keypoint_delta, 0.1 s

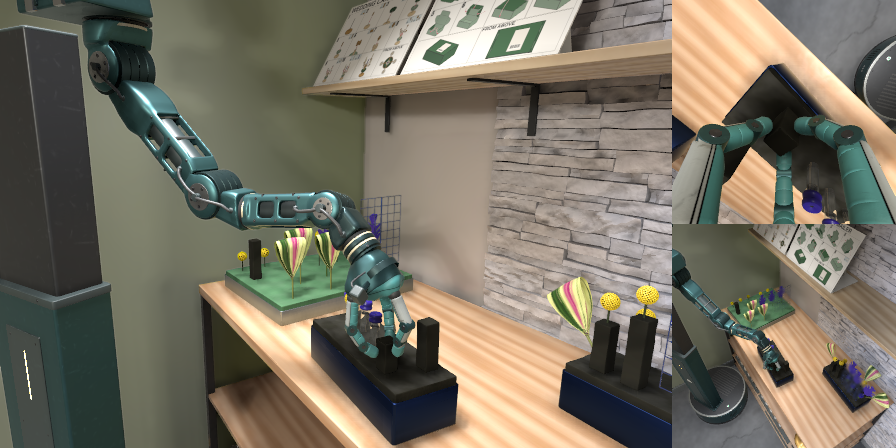R 86 356 706, 20 98 -6, -65 18 74, 32, tips 0 -23 152, 19 11 152, -23 14 153. Base. Camera 489, 0 21 98, 100 -1 0

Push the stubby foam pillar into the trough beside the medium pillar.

R500483500505498494496501505t500495500i506503500m496502500 B500500500
